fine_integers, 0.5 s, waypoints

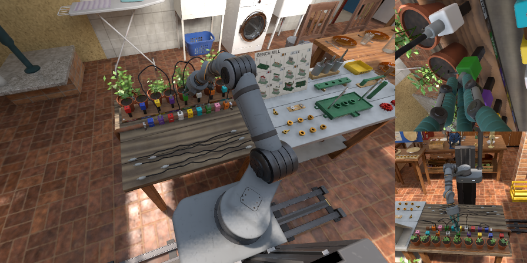R 772 -13 125, 56 25 -79, -72 -33 -61, 11. Base. Head -17 54. Camera 10 148 789, 56 -17 -81, -29 -96 0
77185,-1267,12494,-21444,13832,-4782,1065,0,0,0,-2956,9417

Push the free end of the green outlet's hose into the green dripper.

77183,-1262,12600,-21486,13875,-4674,2679,1,-16,-3,-2953,9417
